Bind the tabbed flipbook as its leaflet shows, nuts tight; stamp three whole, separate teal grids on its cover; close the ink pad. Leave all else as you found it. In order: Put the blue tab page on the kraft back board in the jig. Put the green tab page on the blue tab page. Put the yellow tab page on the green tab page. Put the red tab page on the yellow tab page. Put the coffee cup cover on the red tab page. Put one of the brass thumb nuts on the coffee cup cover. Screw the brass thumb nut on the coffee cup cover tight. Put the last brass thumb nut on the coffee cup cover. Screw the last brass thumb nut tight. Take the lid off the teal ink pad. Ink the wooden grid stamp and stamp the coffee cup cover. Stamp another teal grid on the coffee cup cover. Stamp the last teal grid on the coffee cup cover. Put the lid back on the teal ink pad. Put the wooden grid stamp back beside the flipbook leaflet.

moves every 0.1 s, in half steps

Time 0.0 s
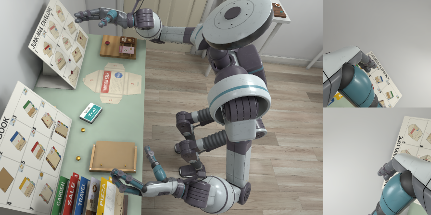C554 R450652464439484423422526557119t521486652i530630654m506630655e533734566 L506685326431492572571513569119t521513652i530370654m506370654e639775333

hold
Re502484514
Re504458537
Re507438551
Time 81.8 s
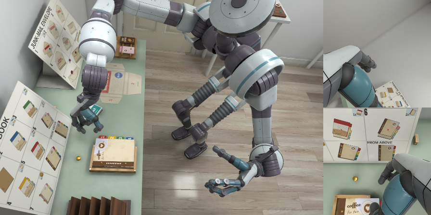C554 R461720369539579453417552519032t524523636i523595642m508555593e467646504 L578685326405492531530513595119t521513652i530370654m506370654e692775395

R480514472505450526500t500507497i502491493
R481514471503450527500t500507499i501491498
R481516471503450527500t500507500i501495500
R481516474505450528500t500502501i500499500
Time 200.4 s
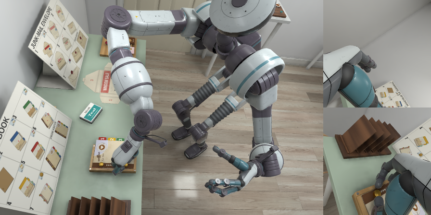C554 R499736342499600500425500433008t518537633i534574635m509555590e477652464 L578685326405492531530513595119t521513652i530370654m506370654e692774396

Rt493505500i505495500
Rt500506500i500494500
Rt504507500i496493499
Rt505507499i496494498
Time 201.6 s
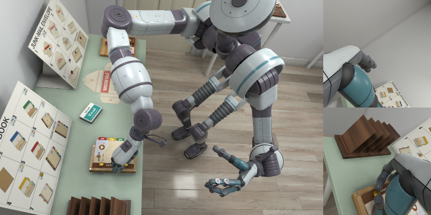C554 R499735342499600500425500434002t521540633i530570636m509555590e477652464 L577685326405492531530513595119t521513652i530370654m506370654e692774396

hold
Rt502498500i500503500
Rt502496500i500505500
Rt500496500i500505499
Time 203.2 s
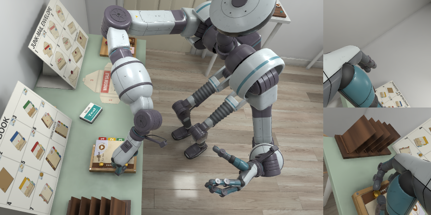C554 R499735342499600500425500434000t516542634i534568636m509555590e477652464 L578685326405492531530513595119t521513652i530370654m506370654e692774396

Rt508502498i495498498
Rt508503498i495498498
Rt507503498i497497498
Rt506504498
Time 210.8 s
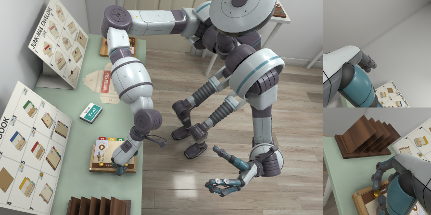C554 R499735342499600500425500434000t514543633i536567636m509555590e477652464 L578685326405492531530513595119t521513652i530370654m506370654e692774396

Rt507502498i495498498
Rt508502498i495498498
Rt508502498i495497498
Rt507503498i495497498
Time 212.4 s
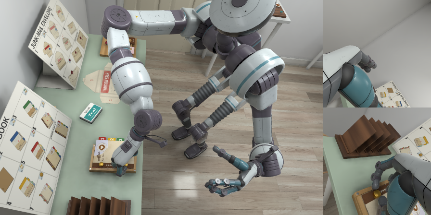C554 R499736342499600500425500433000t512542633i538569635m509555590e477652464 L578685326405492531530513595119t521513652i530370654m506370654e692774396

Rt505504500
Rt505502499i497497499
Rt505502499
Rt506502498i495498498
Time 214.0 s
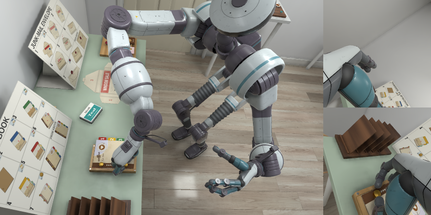C554 R499736342499600500425500433007t517537633i535574635m509555590e477652464 L578685326405492531530513595119t521513652i530370654m506370654e692774396

Rt495505500i504495500
Rt501506500i499494499
Rt505507499i496493498
Rt505505499
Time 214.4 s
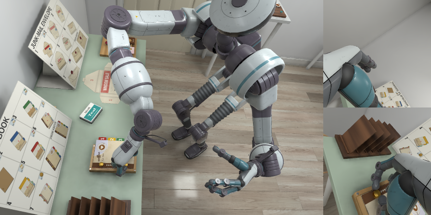C554 R499736342499600500425500433000t513544633i537567635m509555590e477652464 L578685326405492531530513595119t521513652i530370654m506370654e692774396

Rt504503499i497497499
Rt505502499
Rt506502499i496498499
Rt507502498i496498498
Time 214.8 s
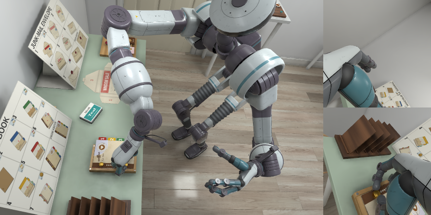C554 R499735342499600500425500434000t515542634i535568636m509555590e477652464 L578685326405492531530513595119t521513652i530370654m506370654e692774396

Rt508502498i495498498
Rt508502498i495498498
Rt507503498i495497498
Rt506504498
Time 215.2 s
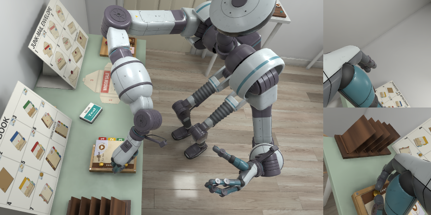C554 R499735342499600500425500434003t522540633i528571636m509555590e477652464 L578685326405492531530513595119t521513652i530370654m506370654e692774396

Rt504499500i499501500
Rt503498500i500503500
Rt502496500i500505499
Rt498497500i501504499
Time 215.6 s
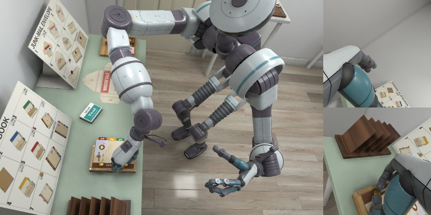C554 R499736342499600500425500433006t526538633i527574636m509555590e477652464 L578685326405492531530513595119t521513652i530370654m506370654e692774396

Rt493499500i506501500
Rt488501500i510497500
Rt487504500i510495500
Rt492505500i506495500
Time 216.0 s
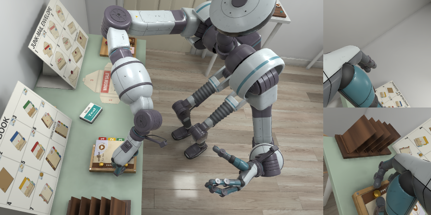C554 R499736342499600500425500433006t514538633i537573635m509555590e477652464 L578685326405492531530513595119t521513652i530370654m506370654e692774396

Rt499506500i501494500
Rt503507500i497493499
Rt505506499i496493498
Ri497496498
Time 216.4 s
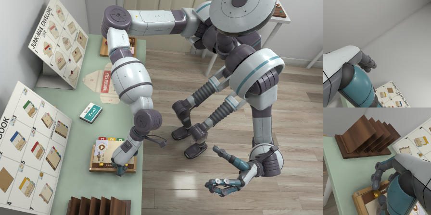C554 R499735342499600500425500434000t513544633i537566635m509555590e477652464 L578685326405492531530513595119t521513652i530370654m506370654e692774396

Rt505502499i497497498
Rt506502499i496498498
Rt507502499i495498498
Rt508502498i495498498
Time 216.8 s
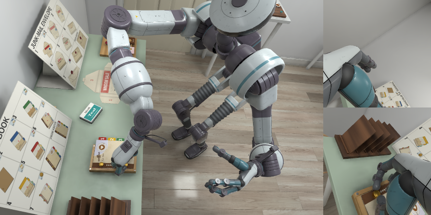C554 R499735342499600500425500434000t516542634i535569636m509555590e477652464 L578685326405492531530513595119t521513652i530370654m506370654e692774396

Rt508502498i495498498
Rt508503497i495497497
Rt507504498
hold
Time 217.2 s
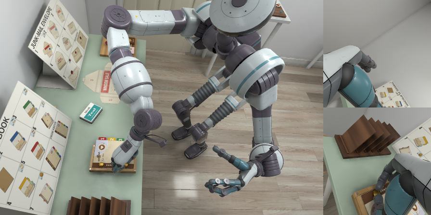C554 R499735342499600500425500434003t523540633i528571636m509555590e477652464 L578685326405492531530513595119t521513652i530370654m506370654e692774396

Rt502498500i499502499
Rt502496500i500505500
Rt501496500
Rt496498500i504503500
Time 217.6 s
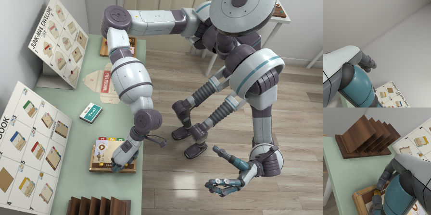C554 R499736342499600500425500433008t526537633i527575636m509555590e477652464 L578685326405492531530513595119t521513652i530370654m506370654e692774396

Rt490500501i509499500
Rt487503501i511495500
Rt490505500i508494500
Rt496505499i503494499
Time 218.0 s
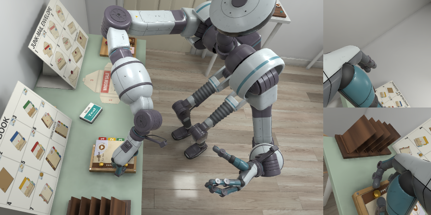C554 R499736342499600500425500433004t513539633i539571636m509555590e477652464 L578685326405492531530513595119t521513652i530370654m506370654e692774396

Rt501506499i498494499
Rt505507499i496494498
Rt505505500i496495499
Rt504503500i497497499
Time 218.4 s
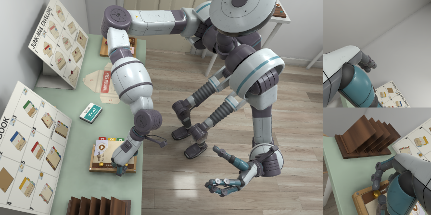C554 R499735342499600500425500433000t514544633i537567635m509555590e477652464 L578685326405492531530513595119t521513652i530370654m506370654e692774396

Rt505502499i497497498
Rt506502498i496498497
Rt507501498i495498497
Rt508502498i495498498
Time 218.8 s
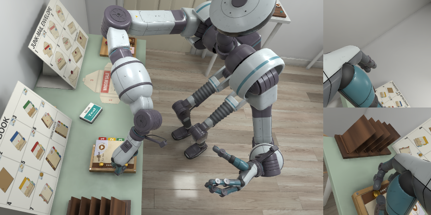C554 R499735342499600500425500434000t516542633i534569636m509555590e477652464 L577685326405492531530513595119t521513652i530370654m506370654e692774396

Rt507502498i495497498
Rt507503498i496497498
Rt506503499
Rt504499500i499501500
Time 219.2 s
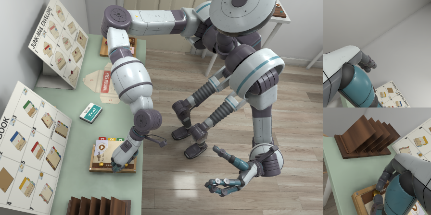C554 R499735342499600500425500434003t524539633i527571635m509555590e477652464 L577685326405492531530513595119t521513652i530370654m506370654e692774396

Rt502497500i499504500
Rt501496500i499505500
Rt498497500i502504500
Rt492499500i507501500
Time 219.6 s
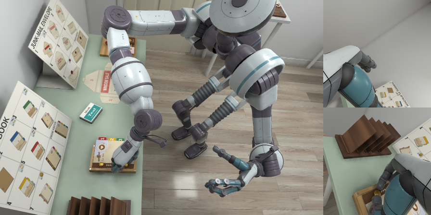C554 R499736342499600500425500433009t525536633i527575636m509555590e477652464 L578685326405492531530513595119t521513652i530370654m506370654e692774396

Rt488502500i511497500
Rt488505500i510495500
Rt493505500i505494499
Rt499506500i500494499
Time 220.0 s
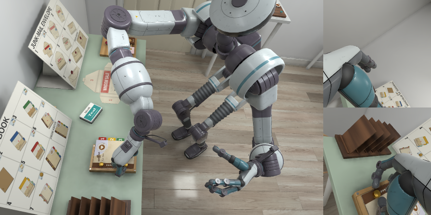C554 R499736342499600500425500433004t512539633i539572636m509555590e477652464 L578685326405492531530513595119t521513652i530370654m506370654e692774396

Rt504507499i497493498
Rt505506499i496494499
Ri497497499
Rt505502499i497498499
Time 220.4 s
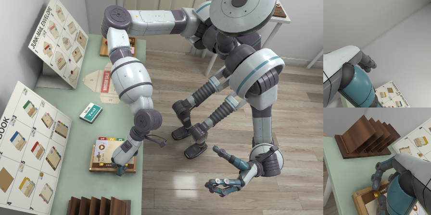C554 R499735342499600500425500433000t513544633i537567635m509555590e477652464 L578685326405492531530513595119t521513652i530370654m506370654e692774396

Rt506502498i496498498
Rt507501498i495498498
Rt508502498i495498498
Rt508503498i495498498
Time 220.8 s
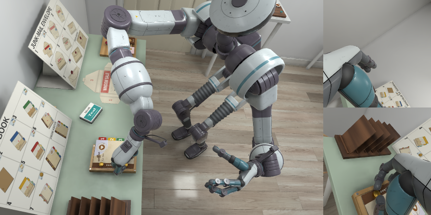C554 R499735342499600500425500434002t518540633i532570636m509555590e477652464 L578685326405492531530513595119t521513652i530370654m506370654e692774396

Rt507503498i496497498
Rt506504498
Rt505504498i499496498
Rt502498500i499503500
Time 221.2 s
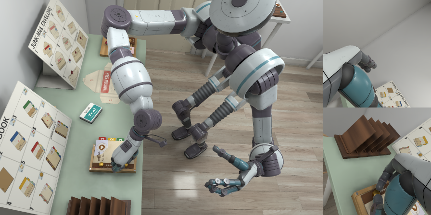C554 R499735342499600500425500434003t524539633i527571636m509555590e477652464 L577685326405492531530513595119t521513652i530370654m506370654e692774396

Rt502497500i499505500
R501502499t500496500i500505500
Rt495498500i505502499
Rt489500500i510498499
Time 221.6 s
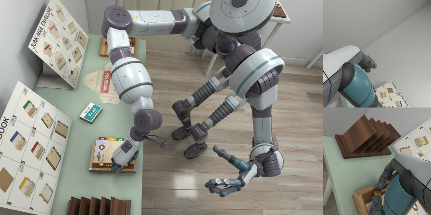C554 R499736342499600500425500433009t524536633i528576635m509555590e477652464 L578685326405492531530513595119t521513652i530370654m506370654e692774396

Rt487504500i512495500
Rt490505500i507495500
Rt497506500i502494500
Rt503506500i497494499
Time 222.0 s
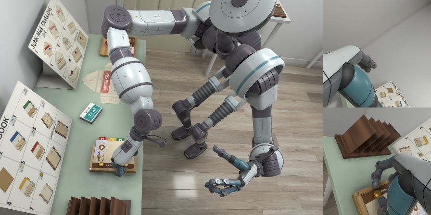C554 R499736342499600500425500433001t511541633i539570635m509555590e477652464 L578685326405492531530513595119t521513652i530370654m506370654e692774396

Rt505507499i496493498
Rt505504500
Ri497497499
Rt505502498i496498498
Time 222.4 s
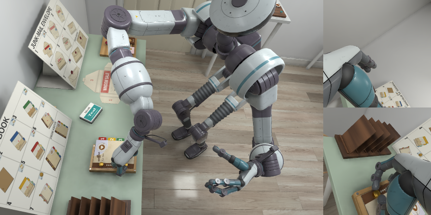C554 R499735342499600500425500434000t514544634i537567636m509555590e477652464 L578685326405492531530513595119t521513652i530370654m506370654e692774396

Rt506501498i495498498
Rt507501498i494498498
Rt508502498i495498498
Rt508503498i496497498
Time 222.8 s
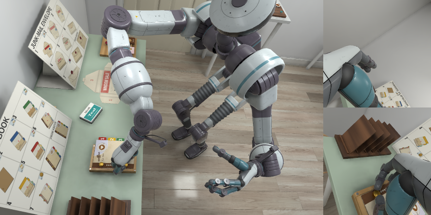C554 R499735342499600500425500434002t519540633i531570636m509555590e477652464 L577685326405492531530513595119t521513652i530370654m506370654e692774396

Rt507503499i497497498
hold
Rt503498500i499502500
Rt502497500i499505500
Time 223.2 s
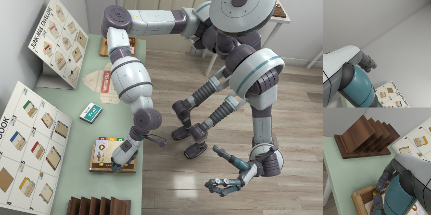C554 R499735342499600500425500434003t524539633i527571636m509555590e477652465 L577685326405492531530513595119t521513652i530370654m506370654e692774396

Rt501496500i499505500
Rt497498500i503503500
Rt491500500i508500500
Rt487503500i511496500
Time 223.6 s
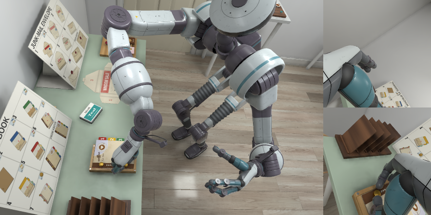C554 R499736342499600500425500433008t522537633i531575636m509555590e477652464 L578685326405492531530513595119t521513652i530370654m506370654e692774396

Rt488504500i509495500
Rt495505500i504494500
Rt501506499i499494498
Rt505507499i496493498
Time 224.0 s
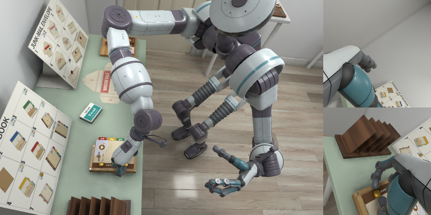C554 R499736342499600500425500433000t512542633i538568635m509555590e477652464 L578685326405492531530513595119t521513652i530370654m506370654e692774396

Rt505505499
Ri497497499
Rt505502499i497498498
Rt506502499i496498498
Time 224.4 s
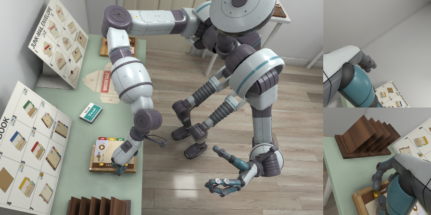C554 R499735342499600500425500434000t514543633i536567635m509555590e477652464 L578685326405492531530513595119t521513652i530370654m506370654e692774396

Rt507501498i495498498
Rt508502498i495498498
Rt508502498i495498498
Rt507503498i496497498
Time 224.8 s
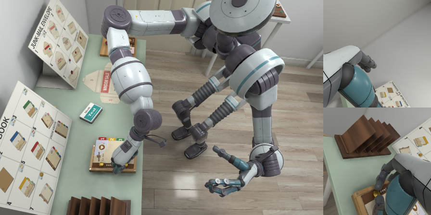C554 R499735342499600500425500434003t520540633i530570636m509555590e477652464 L577685326405492531530513595119t521513652i530370654m506370654e692774396

Rt506504498
Rt503499500i499501500
Rt502498500i499503500
Rt502496500i500505500
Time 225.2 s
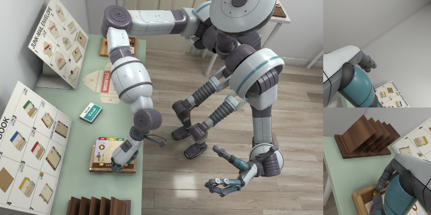C554 R499735342499600500425500433004t525539633i527572636m509555590e477652464 L578685326405492531530513595119t521513652i530370654m506370654e692774396

Rt499497500i501504500
Rt493499500i506501500
Rt488501500i510497500
Rt487504500i510495500
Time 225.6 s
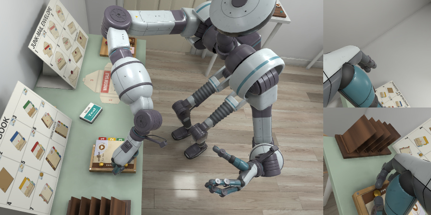C554 R499736342499600500425500433008t519537633i533575636m509555590e477652464 L578685326405492531530513595119t521513652i530370654m506370654e692774396

Rt492505500i506495499
Rt498506500i501494499
Rt503506499i497493498
Rt505506499i496494499
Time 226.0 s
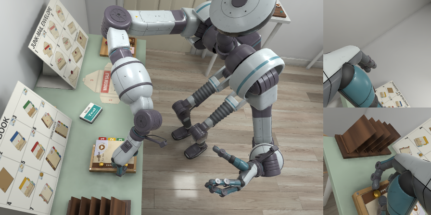C554 R499736342499600500425500433000t512543633i538567635m509555590e477652464 L578685326405492531530513595119t521513652i530370654m506370654e692774396

Rt505503499
Ri497497499
Rt505502499i497497498
Rt505502499i496498498
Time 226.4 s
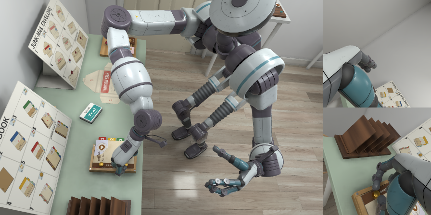C554 R499735342499600500425500434000t514542633i536567636m509555590e477652464 L577685326405492531530513595119t521513652i530370654m506370654e692774396

Rt506502499i496498498
Rt506503498
Rt507503498i497497498
Rt506503498i497497498
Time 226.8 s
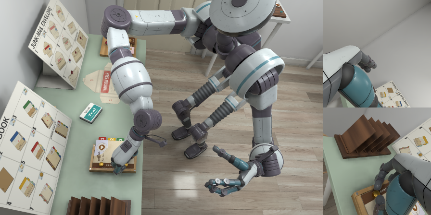C554 R499735342499600500425500434001t519540634i532570636m509555590e477652464 L577685326405492531530513595119t521513652i530370654m506370654e692774396

hold
Rt501498499i499502499
Rt500497500i501505499
Rt499496500
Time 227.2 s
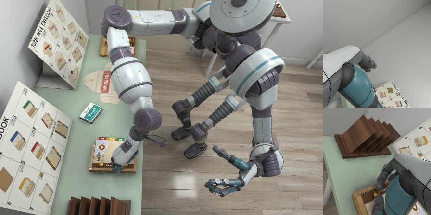C554 R499736342499600500425500433004t521539633i530572635m509555590e477652464 L578685326405492531530513595119t521513652i530370654m506370654e692774396

Rt496498500i504502500
Rt493500500i507498500
Rt491503500i508496500
Rt494504500i505496500
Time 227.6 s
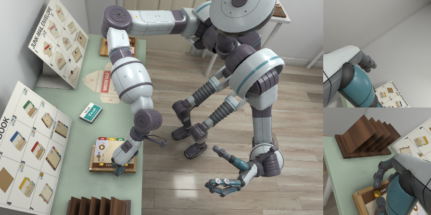C554 R499736342499600500425500433006t514538633i537572635m509555590e477652464 L578685326405492531530513595119t521513652i530370654m506370654e692774396

Rt498505500i501496500
Rt503506500i498494499
Rt505507499i496493498
Rt505504500i496495499
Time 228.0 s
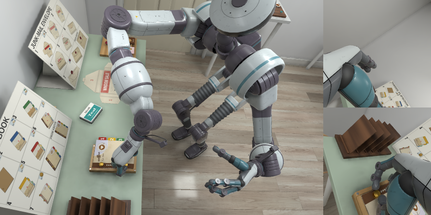C554 R499736342499600500425500434000t513544633i537567635m509555590e477652464 L578685326405492531530513595119t521513652i530370654m506370654e692774396

Rt504503499
hold
Ri498497498
Ri498497498
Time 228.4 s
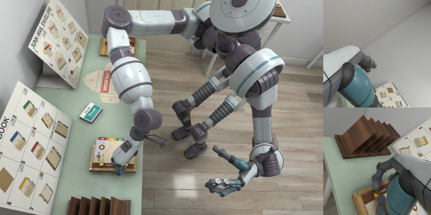C554 R499735342499600500425500434000t514543634i536567636m509555590e477652464 L578685326405492531530513595119t521513652i530370654m506370654e692774396

Rt504503498
Ri498497498
hold
Ri498497498
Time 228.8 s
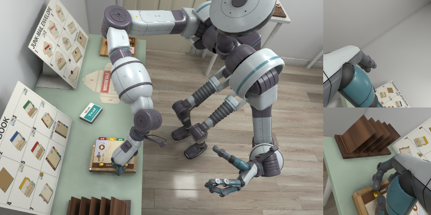C554 R499735342499600500425500434000t515542634i536568636m509555590e477652464 L577685326405492531530513595119t521513652i530370654m506370654e692774396

Rt502504498
Rt500501499i500500499
Rt498497500i502503500
Rt497496500i502504500
